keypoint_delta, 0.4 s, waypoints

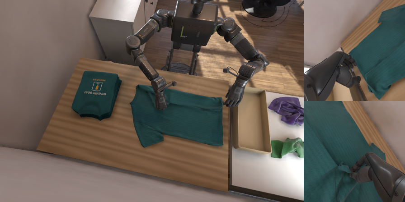R 62 1038 421, -4 99 17, 24 17 -96, 0, tips 15 38 125, 22 49 125, 8 49 126, -12 47 121, -28 49 110. L 458 898 400, 1 100 3, 34 -3 94, 36, tips 15 -22 124, 21 -72 126, 4 -72 125, -12 -73 122, -27 -75 109. Base. Camera 1070, -1 92 40, 100 1 0

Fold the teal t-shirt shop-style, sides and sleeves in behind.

R500500498500499504502500495t501514492i498499498m497503498r499510501l498510500 L500500500501500504498500496t500500500r500500500l500500500 B500500500
